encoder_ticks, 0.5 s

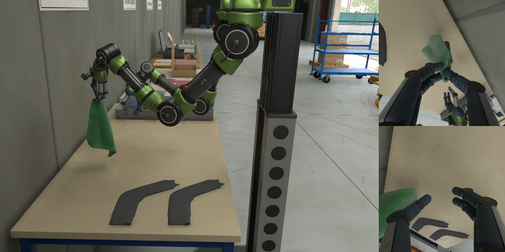R joints 19 12 110 44 -92 137, 562 -275 1042, 10 19 -98, -76 -62 -20, 40, tips 0 -29 145, 12 28 146, -12 28 147. L joints -18 36 98 24 -84 163, 661 -36 1180, 13 -21 -97, 70 -68 24, 0, tips 0 9 144, 12 -4 147, -12 -3 146. Torso joints 713. Base. Camera 245 1438 1556, 1 -95 -32, -100 -1 2
2265,2188,3301,2552,1003,3604,40,0,-29,145,12,28,146,-12,28,147,1844,2456,3159,2316,1093,3902,0,0,9,144,12,-4,147,-12,-3,146,713,0,0,2048

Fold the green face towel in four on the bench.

2272,2189,3296,2557,1002,3599,41,0,-30,145,12,28,147,-12,28,147,1838,2459,3155,2310,1095,3904,0,0,-17,129,12,19,133,-12,16,135,713,0,-40,2049
